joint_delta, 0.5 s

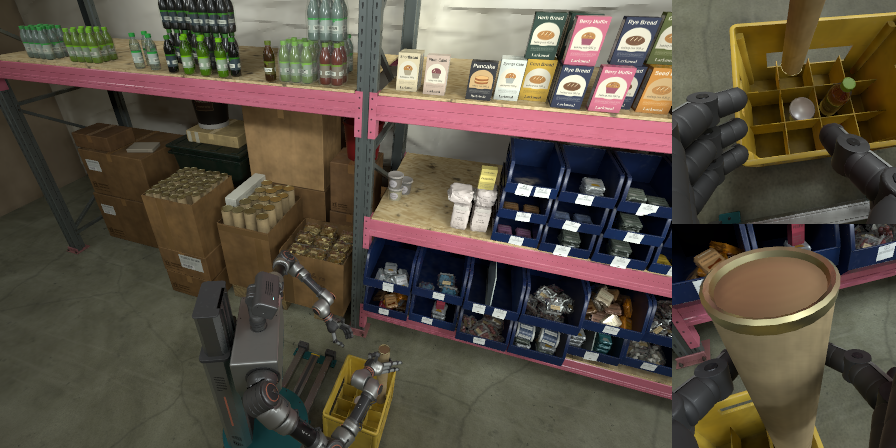R joints 37 15 -56 88 -149 27 -82, 618 122 551, 62 71 -32, 75 -66 0, 51, tips 0 -38 145, 23 89 140, 0 31 146, -23 84 143. L joints 22 79 -59 117 -127 20 -79, 442 306 477, 55 -42 -72, -61 -79 0, 51, tips 0 35 145, 23 -34 147, 0 -34 147, -23 -33 146. Torso joints 378. Base. Camera 276 -1058 2171, 7 83 -55, 100 -9 0

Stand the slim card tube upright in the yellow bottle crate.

R486497471441500428489485t500512498i500500500m500482495r500505496 L500500500500500500500501t500500500i500500500m500499500r500500500 B500500500
